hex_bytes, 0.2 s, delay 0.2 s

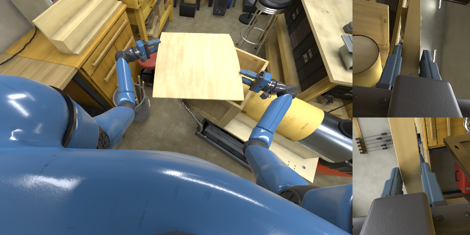R 327 481 463, -86 0 50, 1 100 0, 32. L -105 481 697, 86 0 51, 0 -100 1, 31. Base. Camera 1391, 0 91 42, 100 0 0

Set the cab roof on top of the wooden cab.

800800800800800800FFF800800800800800800FFF96EA45679
